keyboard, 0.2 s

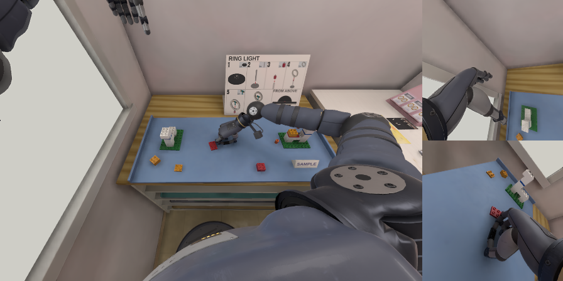R 71 570 408, -3 100 4, -99 -3 -16, 16, tips 17 23 107, 17 65 108, 6 44 66, -9 40 59, -21 40 53. L -198 117 493, 0 100 0, 56 0 -83, 96, tips 15 12 123, 21 -106 124, 4 -106 125, -13 -107 122, -28 -104 102. Head -24 53. Camera 1428, 0 80 60, 100 0 0

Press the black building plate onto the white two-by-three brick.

R> r1 x14 middle 0 0 -2 ring 0 1 -2 little 0 1 -1
